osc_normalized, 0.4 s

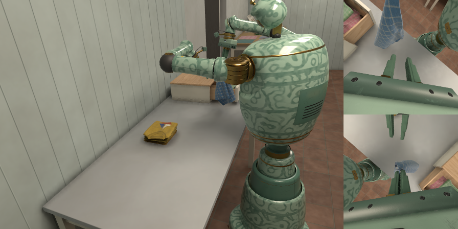R 450 -14 1155, -1 31 -95, 100 1 -1, 2. L 459 108 1082, -24 -50 -83, -90 43 0, 25. Base. Camera -762 970 1558, 81 -40 -43, -48 -87 -9

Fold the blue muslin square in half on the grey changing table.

[0.002, -0.020, 0.060, -0.098, 0.003, 0.000, 0.90, -0.005, 0.064, -0.059, -0.173, 0.045, 0.241, 0.55, 0.000, 0.000, 0.000]
